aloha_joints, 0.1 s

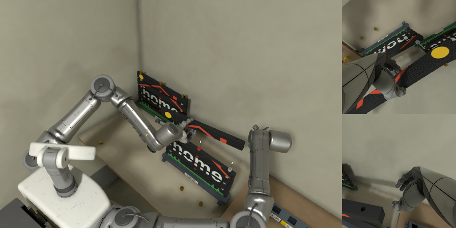R joints 87 87 -69 87 105 -57 39, 717 -446 431, 6 45 -89, 99 -14 0, 39, tips 14 23 134, 25 79 135, 7 79 135, -11 43 71. L joints 118 23 -94 108 59 -77 -61, 651 -150 417, 100 -4 -1, 1 9 100, 40, tips 14 -22 134, 25 -78 135, 6 -79 135, -11 -79 132. Torso joints 701. Base. Camera -131 -519 1270, 62 39 -68, 56 -83 4
[2.064, 0.408, -1.642, 1.880, 1.030, -1.347, -1.060, 0.38, 0.014, -0.022, 0.134, 0.025, -0.078, 0.135, 0.006, -0.079, 0.135, -0.011, -0.079, 0.132, 1.518, 1.510, -1.209, 1.527, 1.840, -0.999, 0.680, 0.38, 0.014, 0.023, 0.134, 0.025, 0.079, 0.135, 0.007, 0.079, 0.135, -0.011, 0.043, 0.071, 0.701, 0.000, 0.000, 0.000]

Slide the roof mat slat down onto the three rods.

[2.030, 0.368, -1.696, 1.845, 0.960, -1.294, -1.137, 0.25, 0.015, -0.058, 0.122, 0.023, -0.058, 0.130, 0.006, -0.067, 0.131, -0.011, -0.072, 0.130, 1.519, 1.512, -1.209, 1.530, 1.840, -0.999, 0.681, 0.38, 0.014, 0.023, 0.134, 0.026, 0.079, 0.135, 0.007, 0.079, 0.135, -0.011, 0.043, 0.072, 0.701, 0.000, 0.000, 0.000]
